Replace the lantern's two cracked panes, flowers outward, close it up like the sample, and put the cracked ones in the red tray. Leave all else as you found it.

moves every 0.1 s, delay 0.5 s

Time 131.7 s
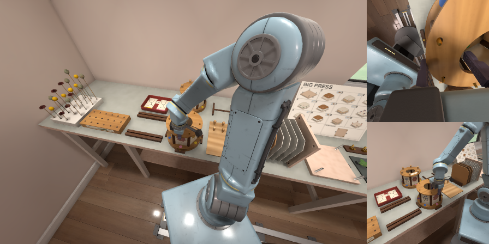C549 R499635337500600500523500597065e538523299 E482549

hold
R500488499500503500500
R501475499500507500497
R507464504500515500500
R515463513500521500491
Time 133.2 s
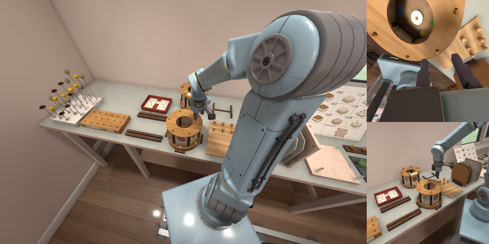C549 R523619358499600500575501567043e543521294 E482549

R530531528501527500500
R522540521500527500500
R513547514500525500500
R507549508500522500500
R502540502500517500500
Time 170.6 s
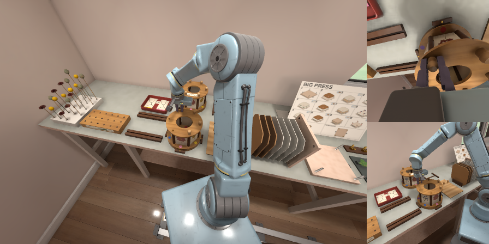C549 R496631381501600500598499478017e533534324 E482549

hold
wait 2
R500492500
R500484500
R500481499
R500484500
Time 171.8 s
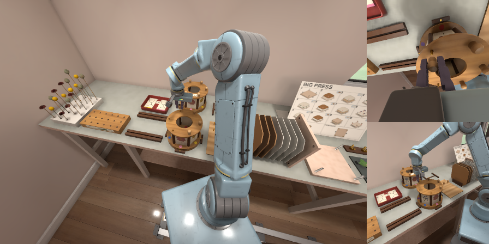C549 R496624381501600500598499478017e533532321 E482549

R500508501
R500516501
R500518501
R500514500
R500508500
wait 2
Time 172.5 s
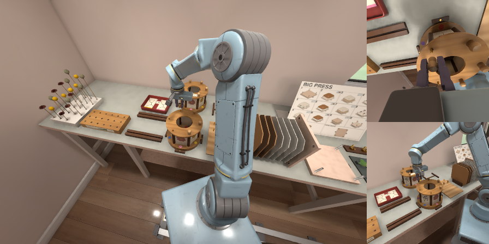C549 R496625381501600500598499478017e533533322 E482549

R500504500
R500507500
R500509500
R500508500
R500509500
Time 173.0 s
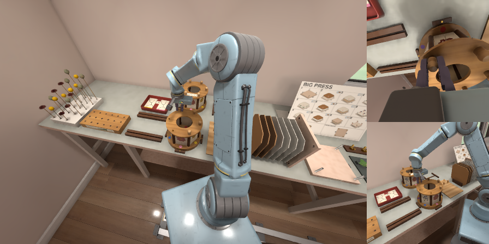C549 R496630381501600500598499478017e533534324 E482549

hold
hold
hold
R500503499
R500499499499500501510
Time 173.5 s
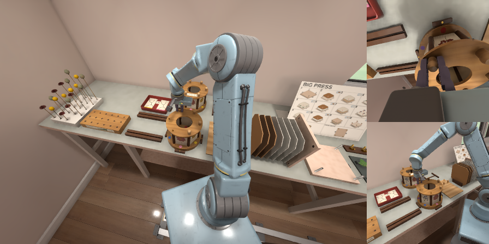C549 R496632382501600501598499478018e532535325 E482549

R500499499
R500499500
hold
hold
hold
R500493500
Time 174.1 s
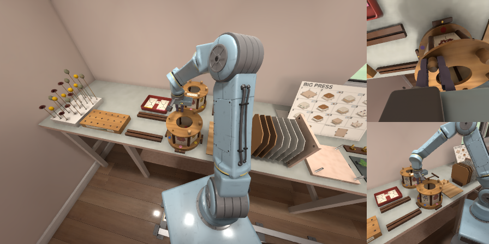C549 R496632381500600500598500478026e533534324 E482549

R499485500
R499481500
R500482500
R505489500
R508496499
R507500499
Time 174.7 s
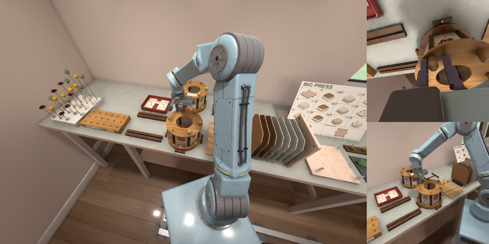C549 R496630381500600500598500478028e533533323 E482549

hold
R500500500
R500500500500500500472
R500500500
hold
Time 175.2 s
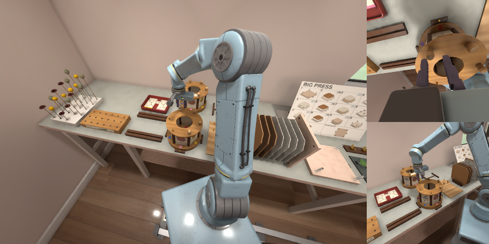C549 R498623381500600500598500478028e534531320 E482549

hold
hold
hold
hold
hold
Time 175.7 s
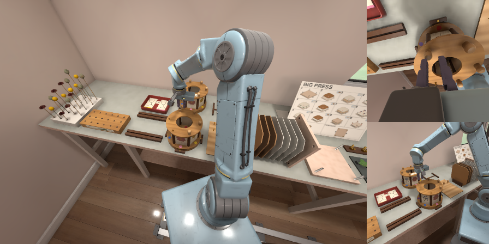C549 R498623381500600500598500478008e534531320 E482549

R500504500
R500509500e503503506
R500511500
R500510501
R500513500
R500516501
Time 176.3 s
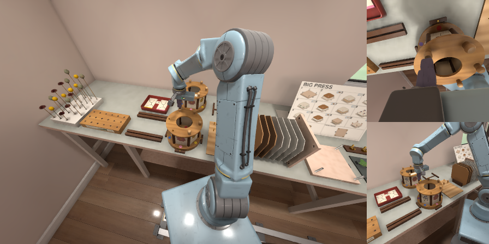C549 R498624381500600500598500478000e534532320 E482549

R501516500
hold
hold
R501510501
R501504500
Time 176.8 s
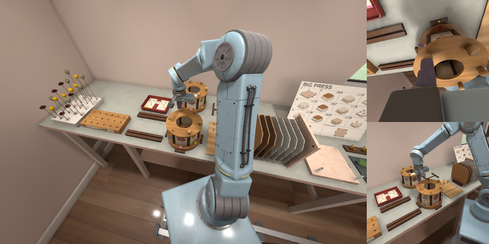C549 R498626381500600501598500478000e534532322 E482549

R501497500
R500492500500500500521
R500492500
hold
hold
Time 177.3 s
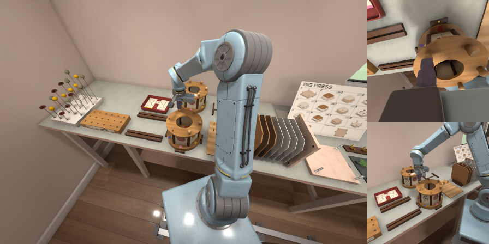C549 R498626381500600500598500478000e535532321 E482549

hold
hold
hold
hold
R494502502
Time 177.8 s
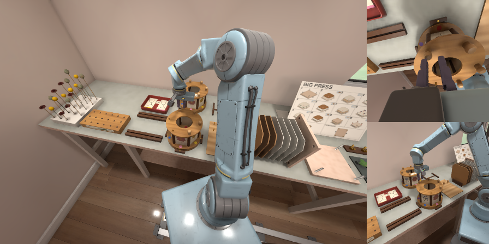C549 R498624381500600500598500478027e535532320 E482549

R490505503
R493510502
R498514500
R501515500
R502513500
R501507500
R500502499
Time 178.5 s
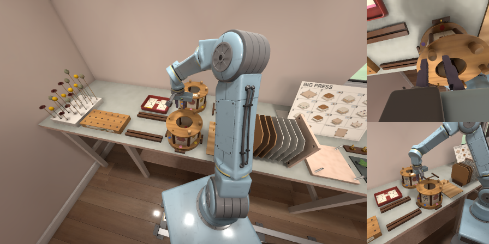C549 R496626382500600500598500478027e533533322 E482549

hold
R500500500500500500473
hold
hold
hold
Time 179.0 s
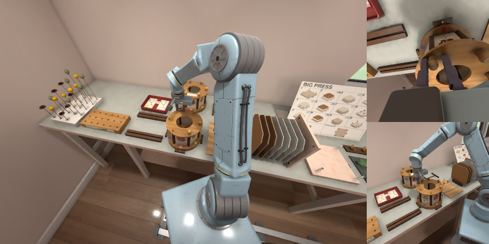C549 R496631381500600500598500478027e533534324 E482549

R500500500
hold
hold
hold
R500499500
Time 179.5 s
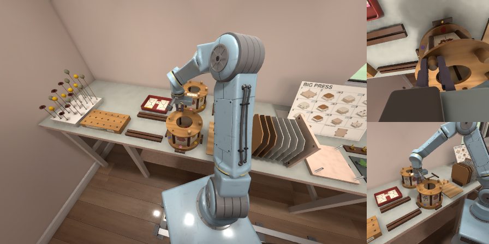C549 R496631382500600500598500478018e533534325 E482549

R500498500
hold
hold
R500498500500500499510
hold
R500498500500500500500
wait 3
R499489500
R501478500
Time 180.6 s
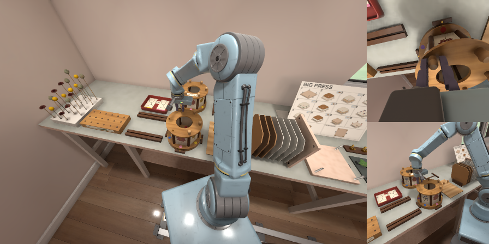C549 R496631382501600500598499478028e533534324 E482549

R512474497
R526478494
R539486492
R547495490
R550501490
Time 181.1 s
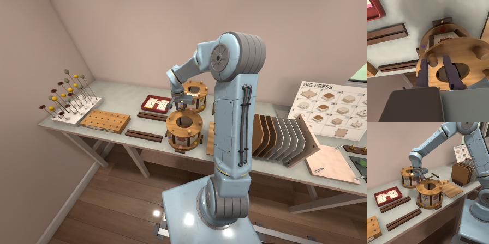C549 R496626382500600500598500478028e533533322 E482549

R549501489
R550500489e517495483
R551500489
R551502489
R548505490
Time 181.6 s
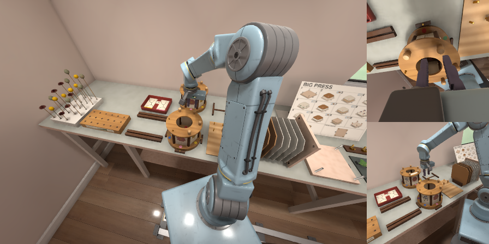C549 R517620377500600500598500478028e541527311 E482549

R547514490
R545522491
R535532493
R526541495500499499500
R516545497
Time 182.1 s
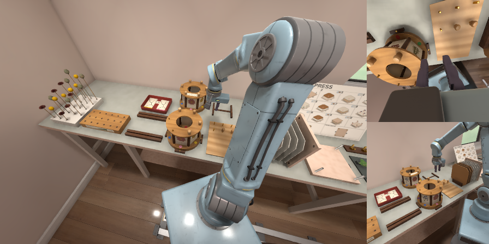C549 R544620371500600500598500478028e549524303 E482549

R508544498500500500500
R503538499
R500527501
R499515500
hold
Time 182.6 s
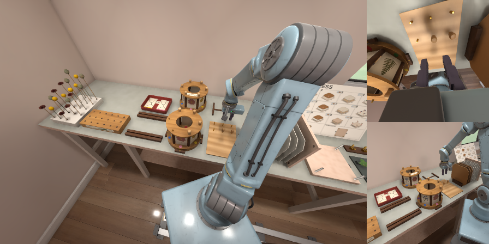C549 R561639367500600500598500479028e558529310 E482549

hold
hold
hold
R500510500
R500520500
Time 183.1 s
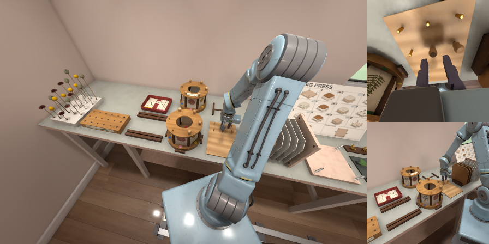C549 R562652367500600500598500479028e561534319 E482549

R501522500
R501518499
R501510499
hold
R500500500500500500472
hold
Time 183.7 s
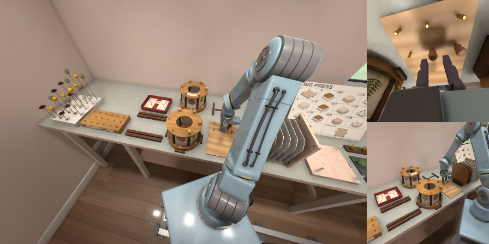C549 R562657367500600500598500479028e562537324 E482549

hold
hold
hold
hold
R500488500e502494490
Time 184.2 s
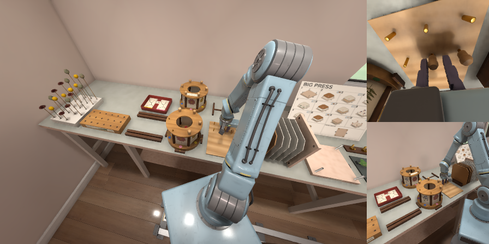C549 R562661367500600500598500479020e562539326 E482549

R500475500e501487480
R500462499
R499455500
R496450500
R491450500500500500500
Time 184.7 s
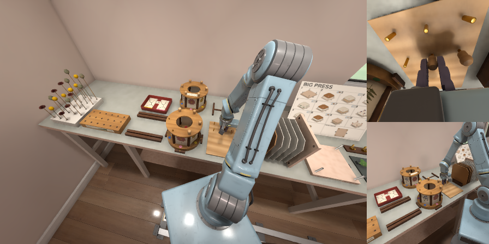C549 R562660367500600500598500479018e562538324 E482549

R482455500
R472459499
R462469499
R455480500
R451490500
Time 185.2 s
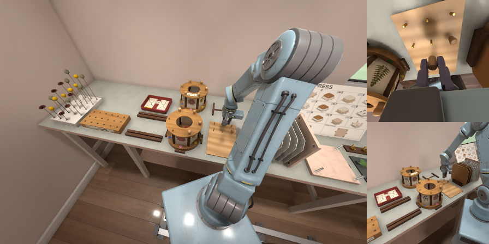C549 R561637367500600500598500479018e556527307 E482549

R449497499
R447501499
R449503499
R448503500
R448502500e490504514
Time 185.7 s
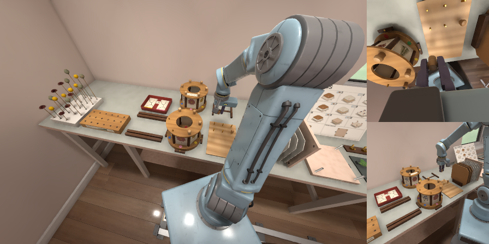C549 R542620367500600500598500479018e546523299 E482549

R448502499e490505515
R448502499
R449503499
R453502499
R462501499500500501500
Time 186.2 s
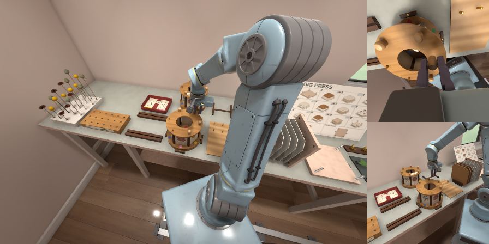C549 R514621366501600500598499479018e539524304 E482549

R472501500
R485501500
hold
hold
hold
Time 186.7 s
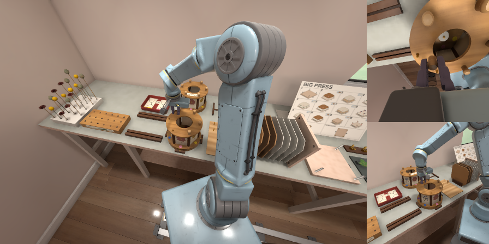C549 R487622366501600500598499479018e530528313 E482549

hold
R501509500
R501517500
R501518500
R500515500
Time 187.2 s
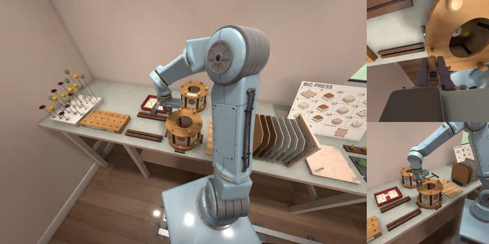C549 R481622366500600500598500479018e529529314 E482549

R500509500
hold
hold
hold
R500503500
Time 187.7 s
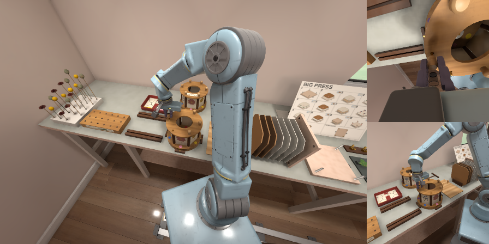C549 R482628366500600500598500479018e528530317 E482549

R500507500
R500510500
R500510500
hold
R501509501
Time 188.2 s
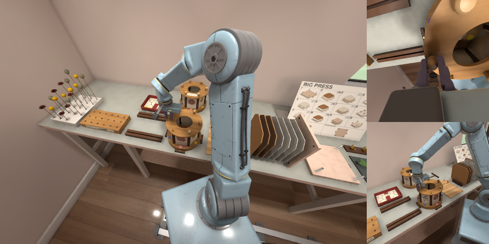C549 R482630366500600500598500479018e528531318 E482549

hold
hold
R500502501
R500498500500500500510
R500497500
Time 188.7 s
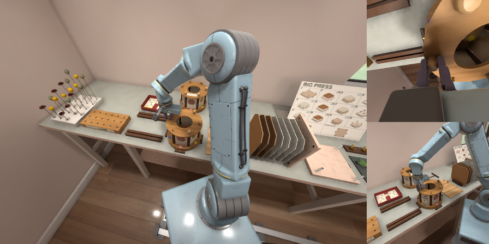C549 R482632366500600500598500479018e527531319 E482549

hold
hold
hold
hold
R500488500
R500479500
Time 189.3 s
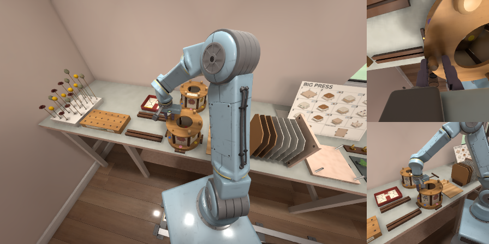C549 R482631366500600500598500479028e527531318 E482549

R504481499
R508489499
R507495499
R502498499
hold
R500500500500500500472
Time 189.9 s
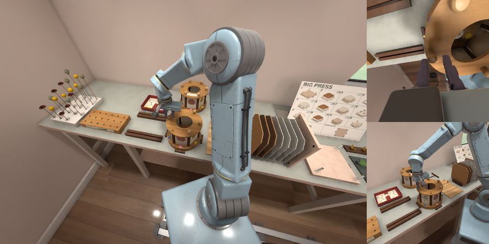C549 R482625366500600500598500479028e528529315 E482549

hold
hold
hold
hold
hold
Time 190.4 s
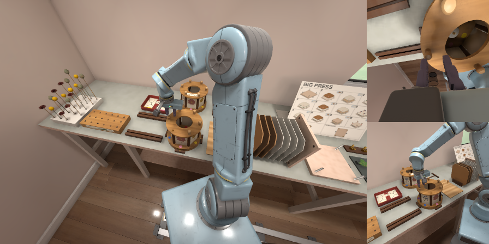C549 R484623365500600500598500479027e529528313 E482549

hold
hold
R500505500
R500509500
R500510500
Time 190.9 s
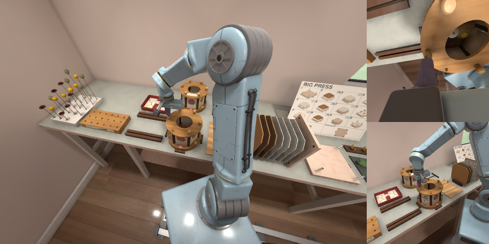C549 R484623365500600500598500479000e529528313 E482549

R500509500
R500512500e501504509
R500516500
R500517500
hold
hold
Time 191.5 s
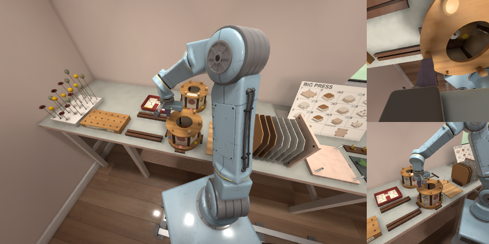C549 R484626366500600501598500479000e529529315 E482549

R500510500
R500504500
R500498500
R500493500499500500521
R500493500
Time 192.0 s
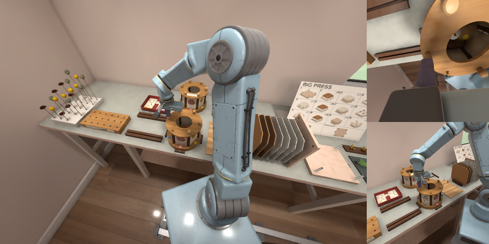C549 R483626366500600501598500479000e529529316 E482549

R500497499
R499499500
hold
R500500500
hold
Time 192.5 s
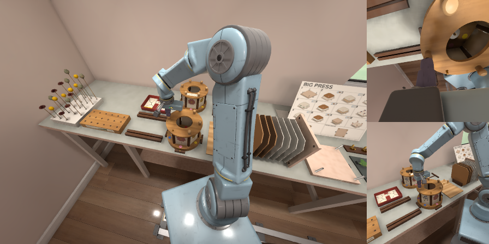C549 R484624366500600500598500479002e530529314 E482549

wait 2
R494502501
R490505502
R493510502
R498514501
R501515500
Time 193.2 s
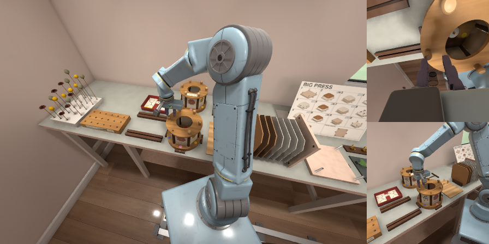C549 R484624365500600500598500479027e530529314 E482549

R502512500
R502507500
R501503500
hold
R500500500500500500473
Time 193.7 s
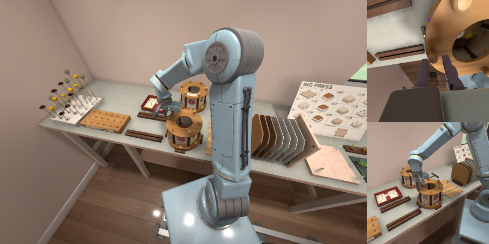C549 R481629366500600500598500479027e528531318 E482549

hold
hold
hold
R500500500
hold
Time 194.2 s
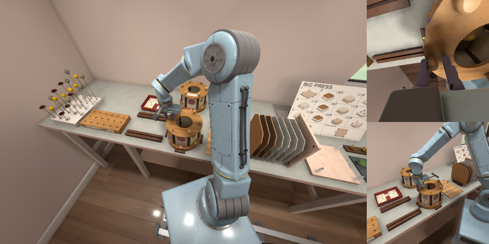C549 R482631366500600500598500479027e528531319 E482549

hold
R500499500
hold
hold
R500498500500500500510
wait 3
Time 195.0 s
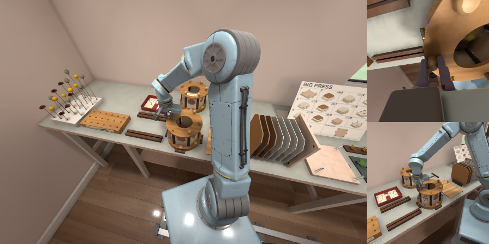C549 R482631366500600500598500479018e528531319 E482549

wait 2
R499489500
R501477500
R514473499
R529478500
R542487499
